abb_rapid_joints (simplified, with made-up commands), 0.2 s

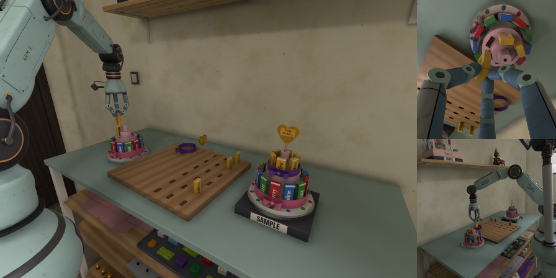R joints -31 31 80 -2 67 29, 476 292 1076, -4 -1 -100, 100 5 -4, 6, tips 0 -16 146, 6 6 143, -7 6 143. Torso joints 311. Base. Camera -73 -555 1286, 79 51 -34, 55 -84 0
MoveAbsJ [-31.5,31.3,79.8,-2.0,66.7,29.1], v10, fine, tool0;
g_MoveTo 6.4;
Set_thumb [0.0,-16.2,146.2];
Set_index [6.4,5.8,143.3];
Set_middle [-6.6,5.7,143.1];
Set_torso [311.4];
Set_base [0.0,0.0,0.0];

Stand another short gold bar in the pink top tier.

MoveAbsJ [-32.2,32.4,78.1,-1.9,66.9,31.7], v60, fine, tool0;
g_MoveTo 4.6;
Set_thumb [0.0,7.2,132.5];
Set_index [0.7,-11.7,134.7];
Set_middle [-2.9,-10.8,136.2];
